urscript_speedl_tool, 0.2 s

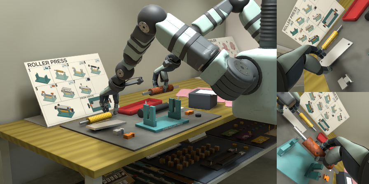R 87 333 1555, -1 100 1, -68 -1 74, 24, tips 12 20 105, 21 57 105, 5 57 105, -8 35 48. L -117 401 1473, -2 100 2, 72 2 -69, 38, tips 13 -14 105, 20 -64 105, 5 -65 105, -8 -34 56. Base. Camera 493, 0 22 98, 100 2 0

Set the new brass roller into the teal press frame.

speedl(in_tool([-0.084, 0.183, 0.005, -0.03, 0.00, -0.10]), a=5) # right
rq_move(226) # right
set_thumb([0.000, 0.000, 0.000]) # right
set_index([0.000, 0.000, 0.000]) # right
set_middle([0.000, 0.000, 0.000]) # right
set_ring([0.000, 0.000, 0.000]) # right
speedl(in_tool([0.057, -0.140, 0.012, 0.06, -0.03, -0.01]), a=5) # left
rq_move(132) # left
set_thumb([0.000, 0.000, 0.000]) # left
set_index([0.000, 0.000, 0.000]) # left
set_middle([0.000, 0.000, 0.000]) # left
set_ring([0.000, 0.000, 0.000]) # left
set_base([0.000, 0.000, 0.00])
